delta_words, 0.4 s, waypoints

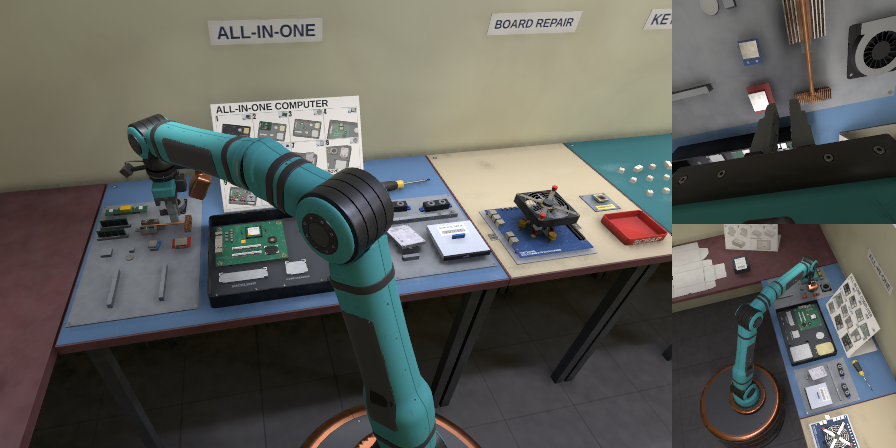R -391 710 848, 1 100 0, -21 0 98, 15. Camera 786, 2 65 76, 100 -3 0

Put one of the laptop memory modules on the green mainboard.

R left 168 down 13 near 12 tipaway 0
